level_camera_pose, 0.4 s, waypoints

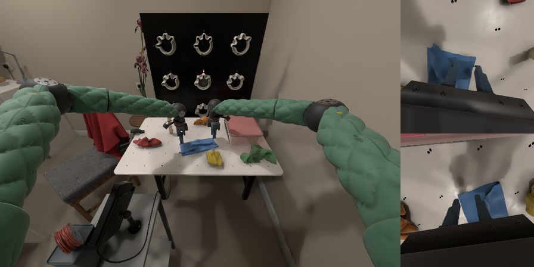R 89 590 774, 0 100 0, 17 0 -99, 33. L -122 590 720, 0 100 0, -23 0 97, 34. Base. Head 2 36. Camera 637, 0 60 80, 100 0 0
R522648443500600500517500401033 L470647430500600500477500597034 B500500500 E500500

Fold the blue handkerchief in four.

R521655443501600500522500402033 L469654429500600500477500597034 E496495
